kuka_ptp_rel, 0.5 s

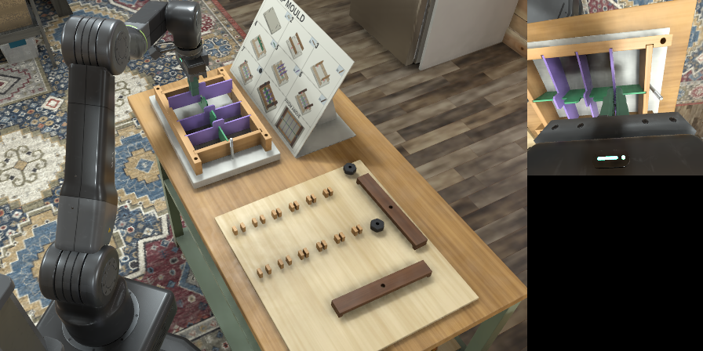R joints -8 49 57 0 74 56, 678 13 107, 0 0 -100, 74 67 0, 3. Torso joints 348. Base. Camera -395 -523 1084, 63 20 -75, 30 -96 -1

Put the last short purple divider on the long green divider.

PTP_REL {A1 0.05, A2 0.64, A3 0.84, A4 0.00, A5 -1.48, A6 -0.04}
GRIP(0.3)
